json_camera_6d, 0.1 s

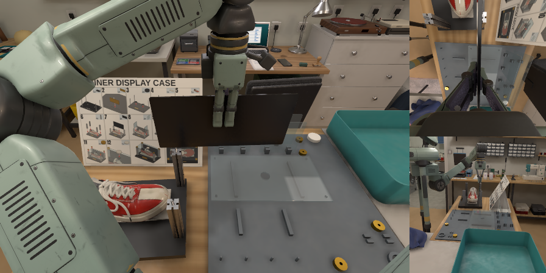R 41 -41 430, 0 75 66, -3 -66 75, 2. Base. Head -29 41. Camera 536, 0 -75 -66
{"arm": {"position": [0.041, -0.041, 0.430], "rotation": [-0.999, 0.023, -0.023, -0.033, -0.662, 0.748], "gripper": 0.002}, "base": [0.000, 0.000, 0.000], "head": [-0.500, 0.722]}

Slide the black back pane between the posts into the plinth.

{"arm": {"position": [-0.015, -0.040, 0.429], "rotation": [-0.999, 0.025, -0.029, -0.038, -0.661, 0.749], "gripper": 0.000}, "base": [0.000, 0.000, 0.000], "head": [-0.499, 0.722]}
